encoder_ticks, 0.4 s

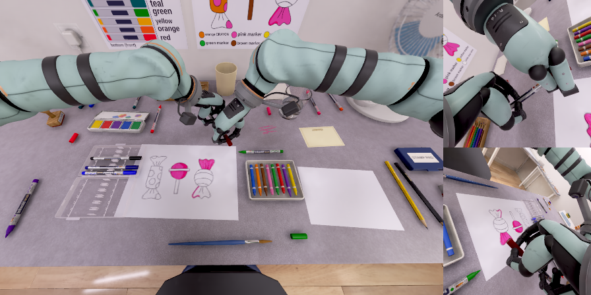R joints 111 54 -75 98 146 -76 -33, 517 -14 72, 1 1 -100, -43 90 0, 0, tips 16 31 89, 16 48 92, 5 38 53. L joints 110 58 -74 107 98 -64 46, 580 21 72, -2 -1 -100, -63 78 0, 0, tips 13 -31 89, 16 -46 91, 6 -38 53. Torso joints 63. Base. Head 0 33. Camera 290 0 386, 55 0 -84, 0 -100 0
3306,2657,1198,3158,3707,1181,1678,0,16,31,89,16,48,92,5,38,53,3299,2706,1202,3270,3165,1318,2568,0,13,-31,89,16,-46,91,6,-38,53,63,0,0,2048,2047,2423

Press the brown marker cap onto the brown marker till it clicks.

3307,2670,1195,3179,3687,1208,1706,0,17,51,76,20,26,74,5,38,53,3293,2707,1208,3260,3182,1322,2531,0,20,-52,77,22,-25,72,6,-38,53,63,0,0,2048,2047,2423
